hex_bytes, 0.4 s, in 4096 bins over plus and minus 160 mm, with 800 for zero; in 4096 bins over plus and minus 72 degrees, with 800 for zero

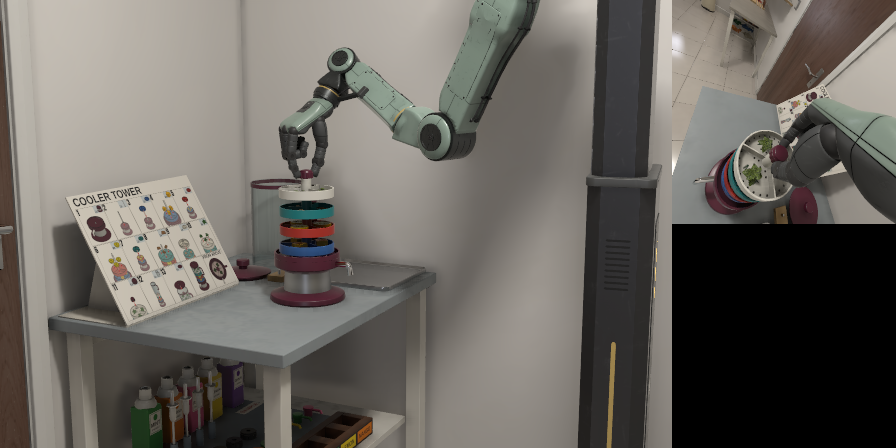R -72 249 2126, 1 100 0, -86 0 -51, 13, tips 19 33 148, 21 78 150, 8 51 85, -13 49 75. Camera 548, 0 17 98, 100 1 0

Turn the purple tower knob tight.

7FE7FD8027FD803A50FFB7FE80C8037F97EA7FE8017FB7BF80080D7D1
